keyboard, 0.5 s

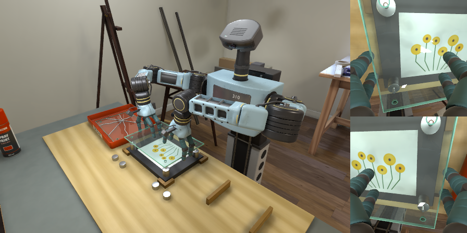R -128 512 831, 13 98 -14, -65 19 73, 98, tips 18 -57 131, 19 57 131, -19 57 131, -19 -57 131. L -2 507 696, -13 98 14, -66 -20 73, 98, tips 19 57 131, 19 -57 131, -19 -57 131, -19 57 131. Base. Camera 613, -1 47 88, 100 2 0

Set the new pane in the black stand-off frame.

R> a1 f7 w1 x15 middle 0 0 -1 L> f7 x16
